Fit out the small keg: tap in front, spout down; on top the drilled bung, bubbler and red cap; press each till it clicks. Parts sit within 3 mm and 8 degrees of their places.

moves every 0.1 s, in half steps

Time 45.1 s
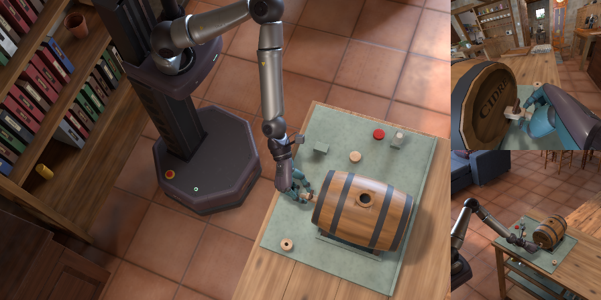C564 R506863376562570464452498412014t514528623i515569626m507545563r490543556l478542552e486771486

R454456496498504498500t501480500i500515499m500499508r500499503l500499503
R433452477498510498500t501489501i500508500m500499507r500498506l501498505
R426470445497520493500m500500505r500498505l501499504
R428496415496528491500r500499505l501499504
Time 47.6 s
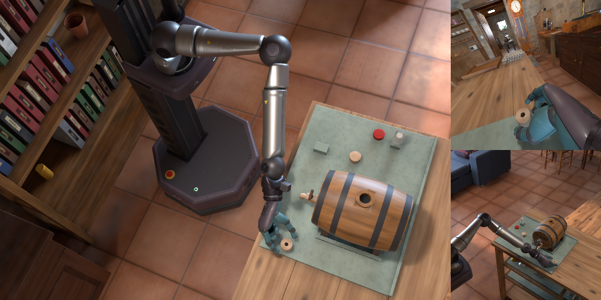C564 R487874342550560438422500438035t515513625i515581625m506543574r490540566l478539560e490802470

R500512498
R500510498498500500500
R498508500
hold
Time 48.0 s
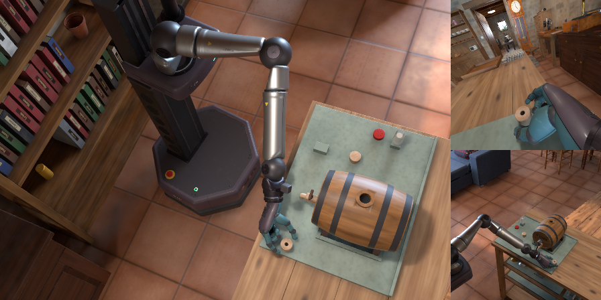C564 R487876342550560437422500438035t515512625i515581625m506543574r490540566l478539560e490805470

R498500502
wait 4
R500498502
hold
hold
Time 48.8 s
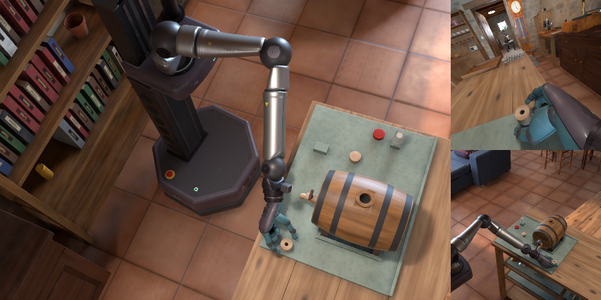C564 R488876342550560437422500438035t515512625i515581625m506543574r490540566l478539560e490805470

hold
Rt500505500i500495500
hold
Rt500505500i500495500
Rt500504500i500495500
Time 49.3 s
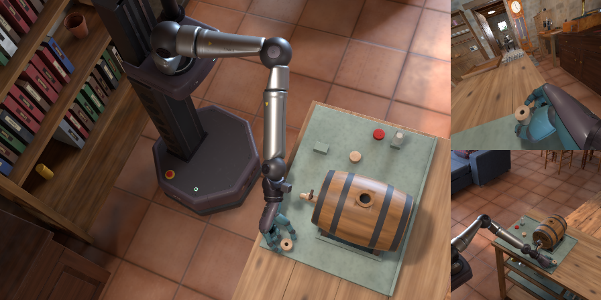C564 R488876342550560437422500438027t515517625i515576625m506543574r490540566l478539560e490805470

Rt500504500i500495500
Rt500504500i500495500
Rt500505500i500495500
Rt500505500i500495500
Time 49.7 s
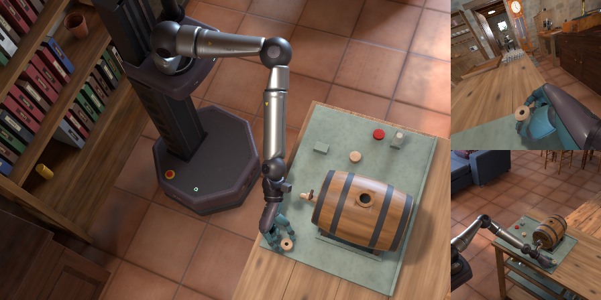C564 R488876342550560437422500438020t515522625i515571626m506543574r490540566l478539560e490805470

Rt500505500i500495500
Rt500505499i500495499
Rt501512497i502488497m500500497r500500497l501500498
Rt502518495i503481495
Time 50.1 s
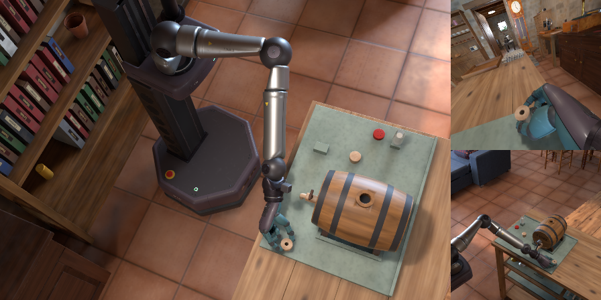C564 R488876342550560437422500438017t515524625i516569625m506543573r490540564l479539558e490805470

R498492500t501519495i502482495m500500497r500500497l501500497
R498474500t501519495i502481495m500500497r500500497
R502448502m500500497r500500497l500500498
R507416508500496500500m500500497r500500497l500500498
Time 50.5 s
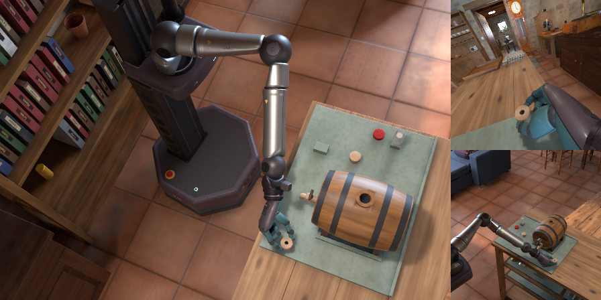C564 R488871342550560437422500438017t515524624i516569626m506543569r490540561l479539556e490802470

R514392513500492500500
R519378518500490500500t502519495m500500497r500500497l500501498
R524374522500488500500
R529376527500486500500i502481494m500500497r500501498l500501498
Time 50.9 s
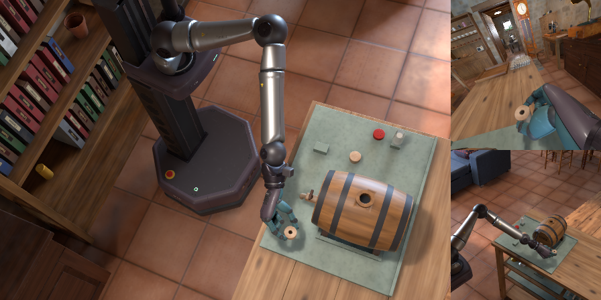C564 R492851346553560440426500433017t515524624i515569626m506543566r491540558l479540553e488782473

R536378530500486500500
R547386539500484500500m500501498r499501499l500501498
R557396547500484500500
R570410556500486500500
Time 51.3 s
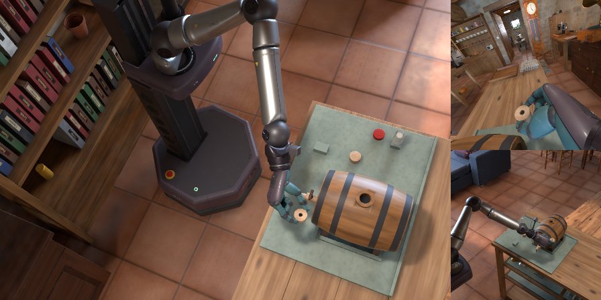C564 R501832353558560446432500427017t515524625i515568625m506544563r490541557l478541551e482765479

R581422562500486498500m500501499r500501499
R588436568500486498500e490472565
R591446569500484500500
R595454562500486500500
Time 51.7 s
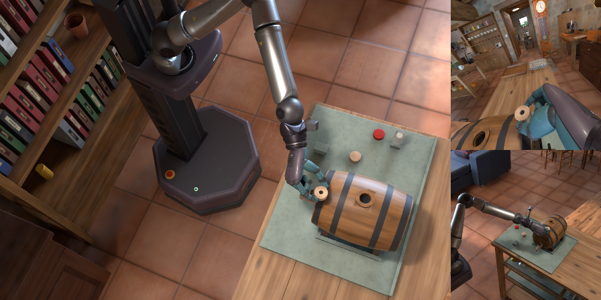C564 R516821364563560451438500421018t515524625i515568625m506545562r490542556l478541551e480759491

R594464547498486500500
R578474525500490500500
R558484506500492498500
R531492497
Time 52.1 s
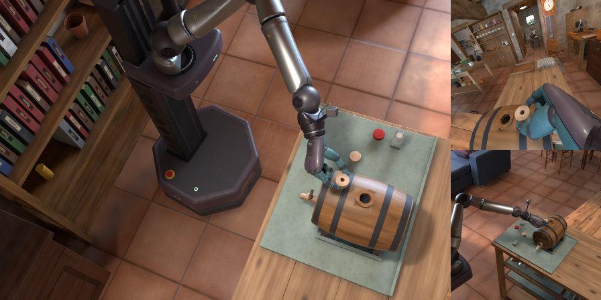C564 R529817369566560454443500418018t515524625i515568625m506545562r490542556l478541551e481760495

hold
hold
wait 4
Rt500520495r500501499
R496498499
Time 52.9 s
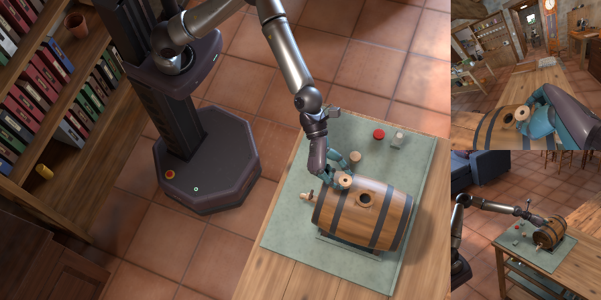C564 R530817369566560455444500417018t515524625i515568625m506545562r490542556l478541551e481760494

hold
hold
R511498486
R530498476
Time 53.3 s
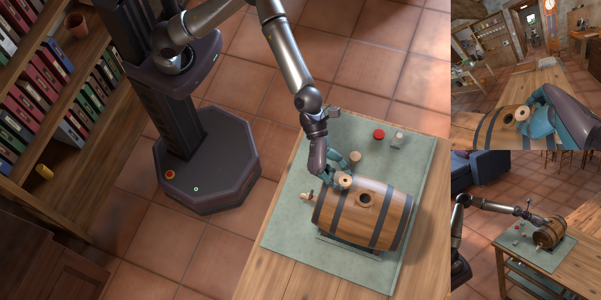C564 R531817368566560455444500417018t514524625i515568625m506545562r490543556l478541551e481760494

R547500463
R554500458502500498500
R552504460
R542510468
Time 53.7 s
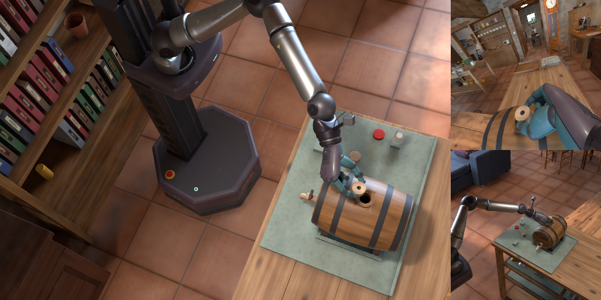C564 R540817362566560455443501418018t514524625i515568625m506545562r490543556l478541551e484766487

R525516481
R510518490
R501518496
R498518500
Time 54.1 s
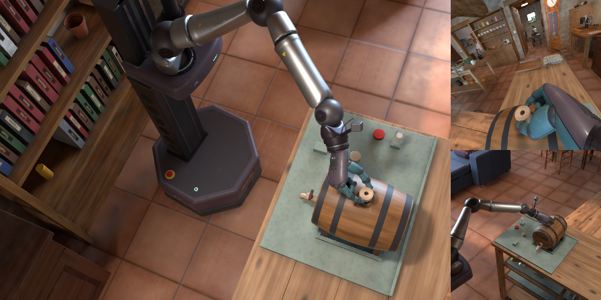C564 R544820359567560456444501417018t514524625i515568625m506545562r490543556l478541551e485771484

R496518499
R496518499
hold
hold
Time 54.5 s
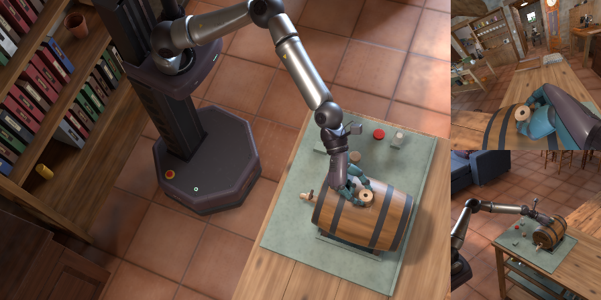C564 R544824359567560456444501417018t514524625i515568625m506545562r490543556l478541551e486772483

R498500502
hold
hold
hold
Rt501515496i502486496
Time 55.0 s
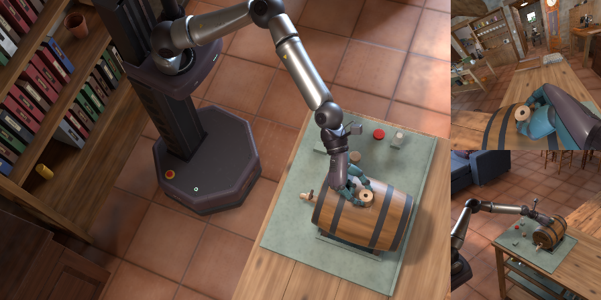C564 R544824359567560455444501417018t514524625i515568625m506545562r490543556l478541551e486773484

R496496499t501505499i501495499
R496494499t500499500i500501500
R496492499t500497500i500503500
R496482499t500495500i500505500
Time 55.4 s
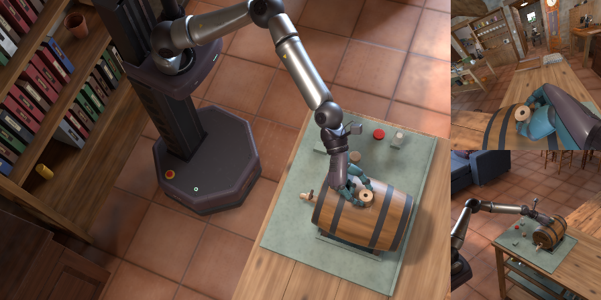C564 R543823359567560456444501417022t514521625i514571625m506545562r490543556l478541551e486772483

R498474502t500488500i500513500m500499505r500498504l500500503
R501472504t500490500i500510500m500498507r500499503l500499503
R506476511t500495500i500505500m500498507r500498506l501498506
R513486523t501499500m500500506r500499504l500499504
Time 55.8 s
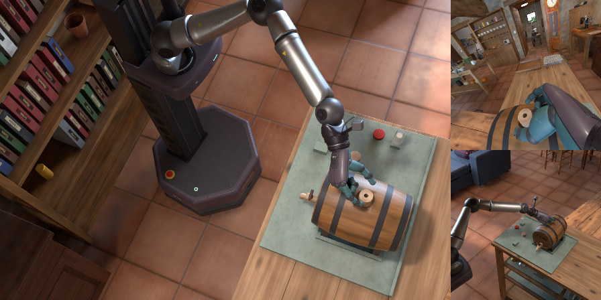C564 R544819360567560456444501417035t514512625i514582625m506543570r490541561l478540556e485770484

R521492533m500500505
R521500535r500500502l500500502
R516502528r500500502
R509504516r500500502
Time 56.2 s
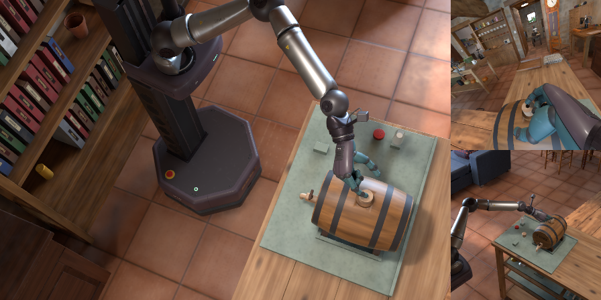C564 R548819366567560456444501417035t515512625i514581625m506543574r490540564l478540558e486771489

Rr500500502l501500501
R498500502r500500502
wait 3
R496500499
R496506499
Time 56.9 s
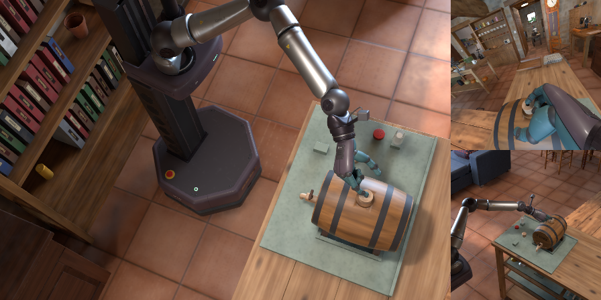C564 R548819366567560456444501417035t515512625i514581625m506543574r490540566l479540559e487772489

R496510499
R498514500
R498514500
R498514500
